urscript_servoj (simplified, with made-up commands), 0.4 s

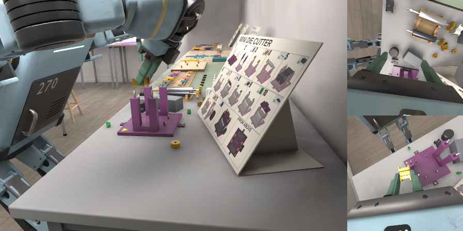R joints 135 29 -94 91 137 -98 83, 429 -92 179, -56 18 -81, 30 95 0, 27. L joints 133 61 -75 131 111 -105 -17, 369 255 187, 0 1 -100, 100 -1 0, 90. Torso joints 333. Base. Camera 631 -764 311, -18 93 -33, 98 17 -4
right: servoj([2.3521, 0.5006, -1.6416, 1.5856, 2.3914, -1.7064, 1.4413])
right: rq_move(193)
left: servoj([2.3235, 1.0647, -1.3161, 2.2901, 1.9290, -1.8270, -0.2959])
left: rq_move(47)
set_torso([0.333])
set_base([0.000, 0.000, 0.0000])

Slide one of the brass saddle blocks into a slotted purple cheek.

right: servoj([2.3037, 0.3148, -1.6398, 1.4830, 2.3337, -1.8012, 1.2441])
right: rq_move(220)
left: servoj([2.3169, 1.0659, -1.3197, 2.2929, 1.9227, -1.8219, -0.2961])
set_torso([0.336])
set_base([0.000, 0.000, -0.0001])
